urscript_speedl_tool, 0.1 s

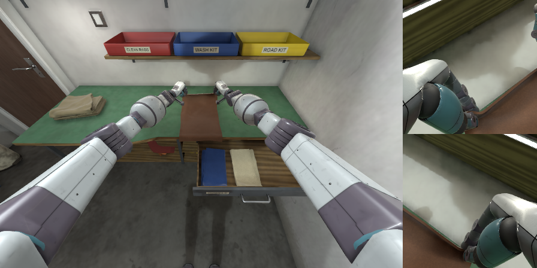R 111 562 929, -21 74 64, -23 -67 71, 0, tips 18 49 153, 30 62 155, 7 64 155. L -127 564 919, 20 75 63, -23 66 -71, 0, tips 22 -47 154, 31 -64 155, 7 -60 154. Base. Head 0 49. Camera 1464, 0 75 66, 100 0 0

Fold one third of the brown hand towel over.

speedl(in_tool([0.031, -0.030, -0.016, 0.00, 0.00, 0.00]), a=5) # right
rq_move(255) # right
set_thumb([0.000, 0.000, 0.000]) # right
set_index([0.000, 0.000, 0.000]) # right
set_middle([0.000, 0.000, 0.000]) # right
speedl(in_tool([0.009, 0.029, -0.012, 0.00, 0.00, 0.00]), a=5) # left
rq_move(255) # left
set_thumb([0.000, 0.000, 0.000]) # left
set_index([0.000, 0.000, 0.000]) # left
set_middle([0.000, 0.000, 0.000]) # left
set_base([0.000, 0.000, 0.00])
set_head([0.00, 0.00])
